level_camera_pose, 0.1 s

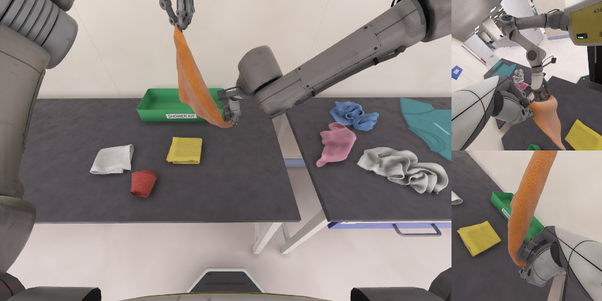R 21 367 463, 1 100 -1, -34 1 94, 19, tips 16 35 133, 25 71 135, 6 69 135, -12 71 132. L -132 131 570, 0 100 -1, -94 0 34, 0, tips 18 -50 134, 27 -59 137, 7 -48 132, -11 -51 131. Base. Head 0 49. Camera 605, 0 75 66, 100 0 0
R505592366501600499466501594019t500500500i500500500m500500500r500500500 L467533392500600499406500534000t500500500i500500500m500500500r500500500 B500500500 E500500

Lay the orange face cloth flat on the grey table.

R506592366501600500466501594040t498488501i499507500m500509501r500506500 Lt505461477i492529486m499505498
